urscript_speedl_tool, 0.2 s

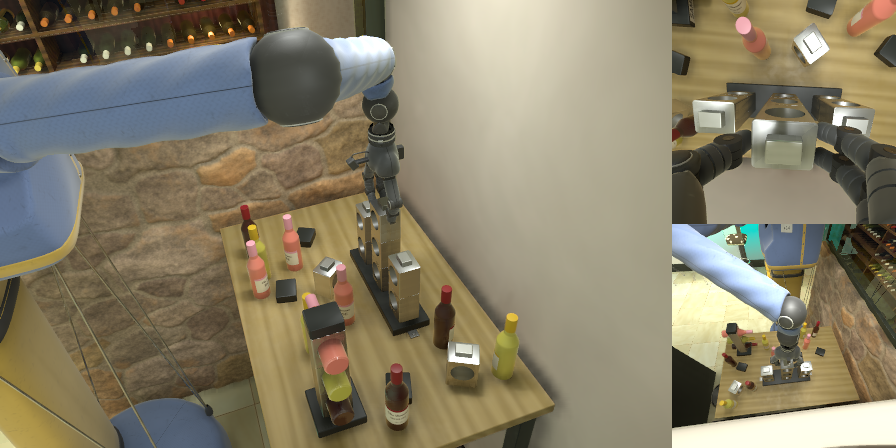R 60 731 1005, 1 100 1, -30 0 95, 63, tips 0 -44 176, 15 42 178, -15 42 178. Base. Camera 1010, -5 61 79, 100 8 0

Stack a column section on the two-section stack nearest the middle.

speedl(in_tool([0.000, 0.000, 0.000, 0.00, 0.00, 0.00]), a=5)
rq_move(142)
set_thumb([0.000, -0.034, 0.003])
set_index([0.000, 0.027, 0.002])
set_middle([0.000, 0.027, 0.002])
set_base([0.000, 0.000, 0.00])
